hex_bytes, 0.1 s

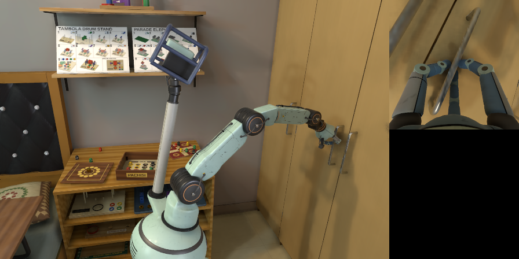R 739 551 1273, 73 61 29, -37 0 93, 15, tips 0 -16 146, 14 9 146, -12 8 147. Base. Camera 858, 0 36 93, 100 -1 0

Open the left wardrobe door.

800800800800800800F298008108007F27EC80080E7F7801800800800
